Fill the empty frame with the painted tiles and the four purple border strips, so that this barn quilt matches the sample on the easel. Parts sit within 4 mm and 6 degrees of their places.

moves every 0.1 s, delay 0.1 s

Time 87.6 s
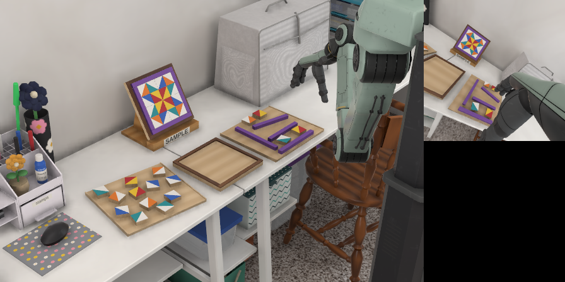C531 R582752748500600500437500578115t519487648i527625649m505626650r484626645e604754666

hold
B505500500
B517500500
B530500500
B539500500
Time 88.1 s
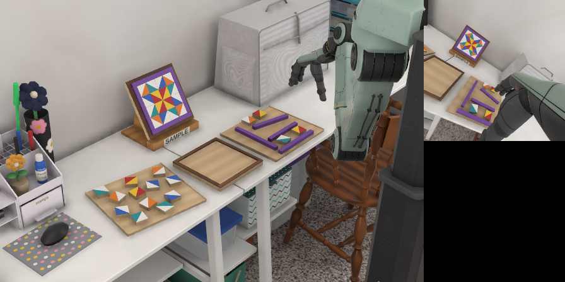C531 R580752751500600500437499578115t519487648i527625649m505626650r484626645e602754668

B540500500
B533500500
B519500500
hold
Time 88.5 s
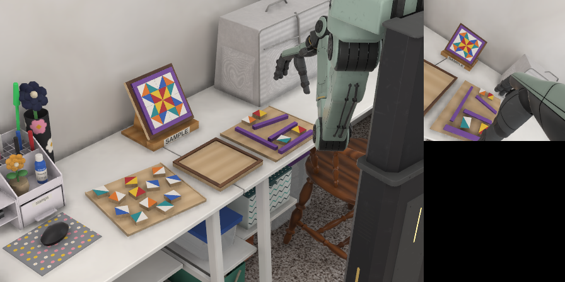C531 R569753765500600499437501578115t519487648i527625649m505626650r484626645e590754682

hold
hold
hold
hold
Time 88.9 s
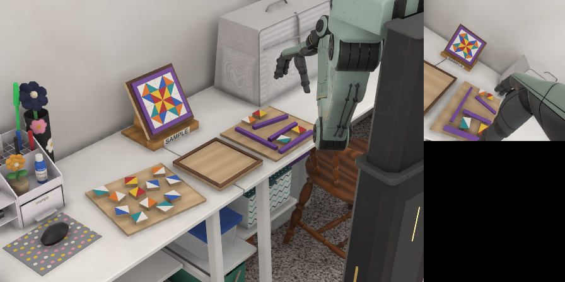C531 R570752764500600500437500578115t519487648i527625649m505626650r484626645e591754682

hold
hold
hold
Ri499500500m500492500r500498500
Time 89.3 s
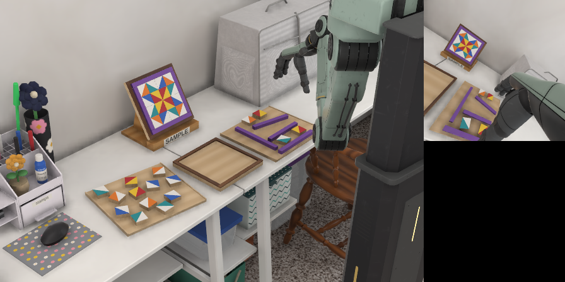C531 R569752764500600500437500578115t519487648i527625649m505626650r484626645e591754682

Ri496500500m500469494r500477500
Ri494500499m501441472r501439484
Ri494500499m502440447r502428449
Rm502464454r502453438
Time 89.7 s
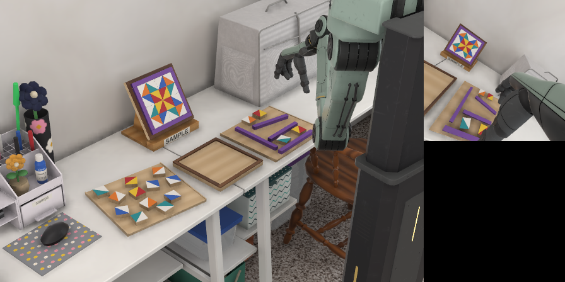C531 R569752764500600500437500578089t519487647i521625648m506565620r485563626e591754682

Rm501488474r502485454
Rm501497492r501498486
Rm501499493r501500495
hold
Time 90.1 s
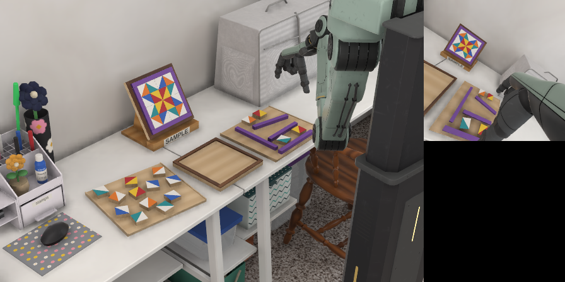C531 R569752764500600500437500578083t519487647i520625648m508553593r487548582e591754682

Rm500500497
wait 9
Rt500503501i500490502
R499501500500502500500t500507501i500487502
R497504500500505500500t500510501i500485501
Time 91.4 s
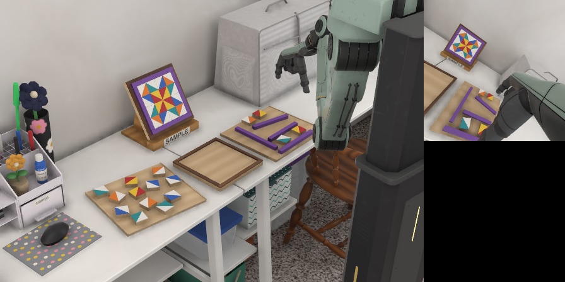C531 R569753764500600500438500579075t520490648i520616650m508553590r487548580e590754682

R495506501500507500500t500510500i500488500
R492509501500510500500t500510500i500489499
R491511501500513500500t500510500i500490493
R490513502501514500500t500510500i500490488
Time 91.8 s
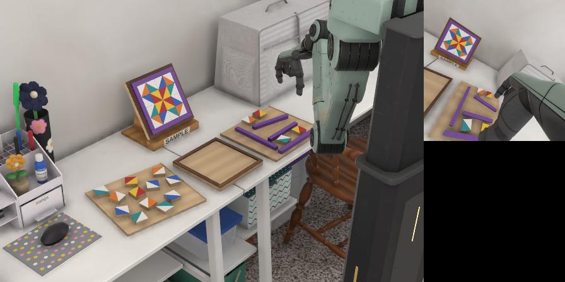C531 R566756765500600499451500587054t520504649i520600648m508553590r487548580e588756677

R490515502501515500500t500510496i502491484
R489516501500516500500t500511489i502491488
R489517501500516500500t501510484i502491493
R489518502501515500500t502509484i501491498
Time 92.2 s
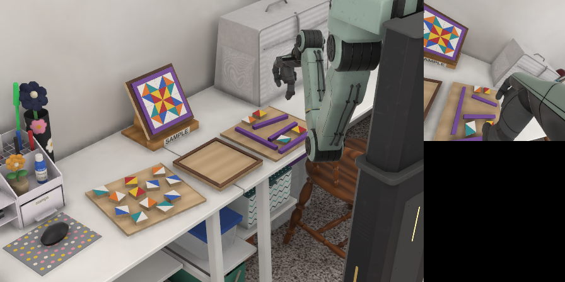C531 R562763765500600500473500596033t520518639i522587631m508553590r487548580e584759671

R490520502501515500500t502509490i501491499
R490521502500515499500t501509496i501495500
R490522501500516499500t500509499i500495500
R489522502501516500500i500496500
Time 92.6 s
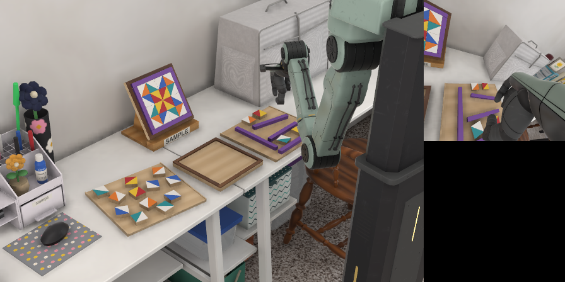C531 R558772766500600500494500600019t522528629i523579631m508553590r487548580e582760667

R489523502501515500500t500506500
R490524501500515500500t500502500
R489524501500515500500t500502500
R489524502500515500500t500503500
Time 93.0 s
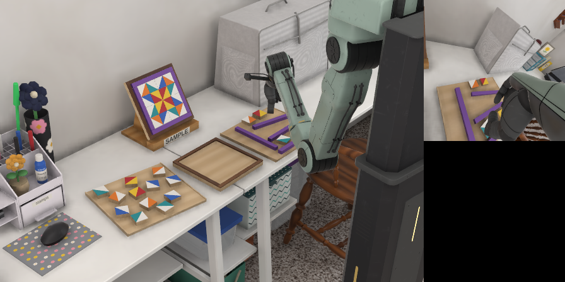C531 R553782767500600500518500598011t522534629i524576631m508553590r487548580e579761664

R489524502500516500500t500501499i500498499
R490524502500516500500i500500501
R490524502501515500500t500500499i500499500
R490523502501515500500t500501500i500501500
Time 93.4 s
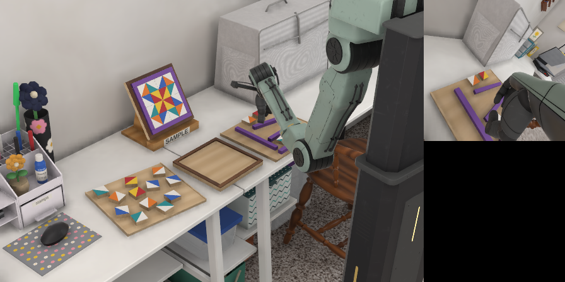C531 R548793768500600500541500591009t522536628i524575631m508553590r487548580e576761664

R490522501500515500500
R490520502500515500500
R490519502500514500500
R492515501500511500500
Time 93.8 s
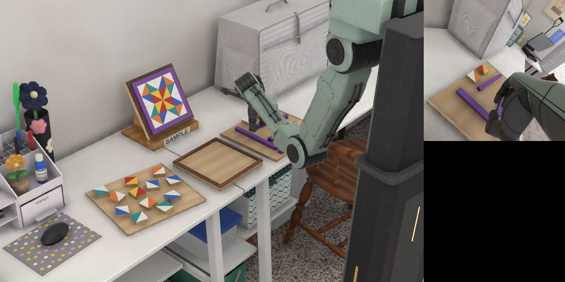C531 R544803769500600500561500579009t522537628i524576630m508553590r487548580e571759667

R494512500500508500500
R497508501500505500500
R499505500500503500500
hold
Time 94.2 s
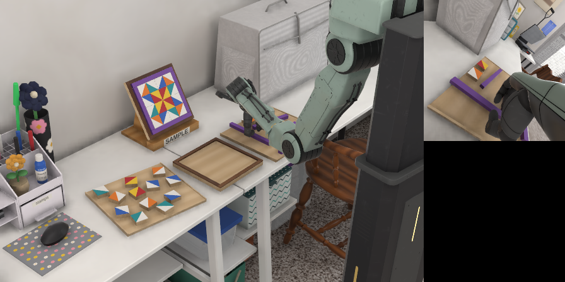C531 R542808769500600500569500572009t522537628i524576630m508553590r487548580e568757670

hold
hold
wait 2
R498496504
R495493508
